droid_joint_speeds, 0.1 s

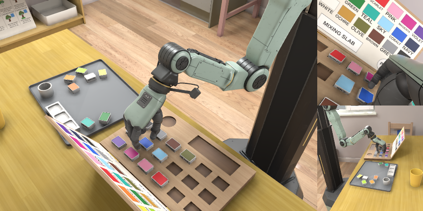R joints 2 10 114 8 -88 -11, 611 32 914, 0 0 -100, 98 20 0, 22, tips 20 28 149, 20 85 150, 8 53 87, -13 48 78. Torso joints 662. Base. Camera 865 564 1607, -36 -64 -68, -87 49 0

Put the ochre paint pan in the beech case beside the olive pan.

[0.24, 0.19, 0.01, 0.15, -0.21, -0.37, 0.81, 0.000, 0.000, 0.000, 0.000, 0.000, 0.000, 0.000, 0.000, 0.000, 0.000, 0.000, 0.000, 0.000, 0.000, 0.000, 0.00]
